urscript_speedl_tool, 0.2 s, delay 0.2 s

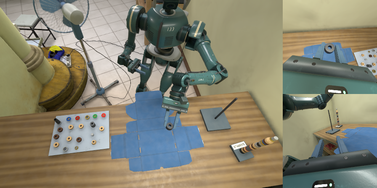R 43 805 715, 86 -1 -52, -52 -1 -86, 42. L 140 646 251, -19 65 -74, -97 -1 24, 32. Base. Camera 967, 1 84 54, 100 -1 0

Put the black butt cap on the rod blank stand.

speedl(in_tool([0.000, 0.000, 0.000, 0.00, 0.00, 0.00]), a=5) # right
rq_move(158) # right
speedl(in_tool([0.000, 0.000, 0.000, 0.00, 0.00, 0.00]), a=5) # left
rq_move(204) # left
set_base([-0.154, 0.062, 0.52])
